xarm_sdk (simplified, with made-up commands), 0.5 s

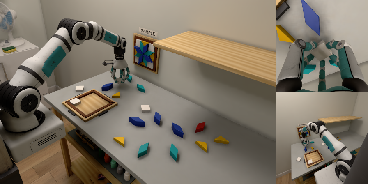R 729 175 59, 1 0 -100, 100 5 1, 51, tips 0 -35 147, 31 -10 147, 18 27 146, -19 27 147, -31 -10 146. Base. Camera -114 -735 722, 64 56 -52, 68 -73 4
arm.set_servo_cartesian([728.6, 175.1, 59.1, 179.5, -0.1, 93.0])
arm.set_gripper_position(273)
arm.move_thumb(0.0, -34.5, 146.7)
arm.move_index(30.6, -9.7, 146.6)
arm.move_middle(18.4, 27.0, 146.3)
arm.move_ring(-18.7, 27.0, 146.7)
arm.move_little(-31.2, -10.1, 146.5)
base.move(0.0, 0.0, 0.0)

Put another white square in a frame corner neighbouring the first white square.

arm.set_servo_cartesian([609.7, 187.3, 68.4, 180.0, 0.0, 91.0])
arm.set_gripper_position(195)
arm.move_thumb(0.0, -29.8, 145.2)
arm.move_index(26.6, -8.7, 145.6)
arm.move_middle(16.8, 22.9, 145.3)
arm.move_ring(-16.0, 22.1, 145.3)
arm.move_little(-26.5, -8.1, 145.2)
base.move(-0.1, 0.0, 0.0)
